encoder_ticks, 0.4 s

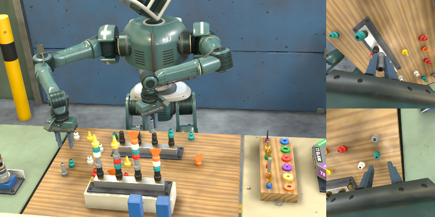R joints 91 53 -95 82 -89 86 -146, 522 -340 107, -1 -1 -100, -10 -100 1, 36. L joints 100 15 -99 89 -81 84 -70, 460 7 148, 1 -1 -100, 60 -80 1, 18. Torso joints 439. Base. Camera 2057 207 1179, -86 -8 -51, -6 100 -6
3086,2654,963,2982,1037,3029,391,36,3185,2213,924,3057,1130,2998,1252,18,439,0,0,2048

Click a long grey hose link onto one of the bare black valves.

3086,2654,962,2983,1036,3029,392,36,3196,2233,927,3107,1141,3002,1338,14,440,0,0,2048
